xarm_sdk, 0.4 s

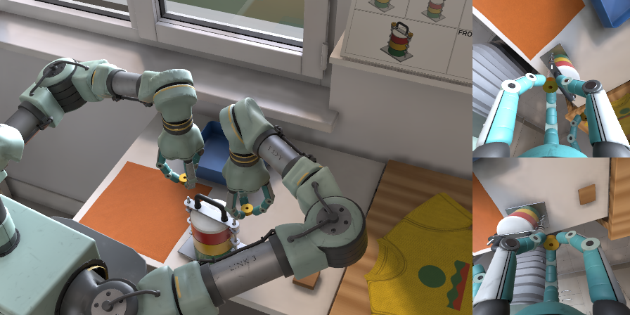R 430 -227 203, -1 0 -100, -68 -74 0, 20, tips 0 -18 146, 16 9 146, -15 9 146. L 427 -77 225, 0 0 -100, 99 -12 0, 19, tips 0 17 146, 16 -9 146, -15 -8 146. Base. Camera -309 -677 1205, 60 38 -70, 50 -86 -4
right.set_servo_cartesian([429.9, -227.5, 203.3, 179.7, 0.3, -42.6])
right.set_gripper_position(117)
right.move_thumb(0.0, -17.6, 145.9)
right.move_index(15.8, 9.0, 146.1)
right.move_middle(-15.4, 8.6, 146.0)
left.set_servo_cartesian([427.2, -77.1, 224.6, -179.9, -0.1, 83.3])
left.set_gripper_position(116)
left.move_thumb(0.0, 17.1, 145.9)
left.move_index(16.2, -9.5, 145.7)
left.move_middle(-15.0, -8.4, 145.9)
base.move(0.0, 0.0, 0.0)

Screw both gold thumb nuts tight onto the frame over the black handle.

right.set_servo_cartesian([425.8, -215.9, 204.3, 179.7, 0.2, -42.6])
right.set_gripper_position(30)
right.move_thumb(0.0, -8.3, 141.8)
right.move_index(3.0, 2.1, 139.9)
right.move_middle(-2.2, 1.2, 139.0)
left.set_servo_cartesian([426.6, -75.5, 210.7, -179.9, 0.0, 83.3])
left.set_gripper_position(27)
left.move_thumb(1.0, 8.0, 141.9)
left.move_index(2.6, -1.4, 138.0)
left.move_middle(-3.3, -2.4, 140.0)
base.move(0.1, -0.2, 0.0)
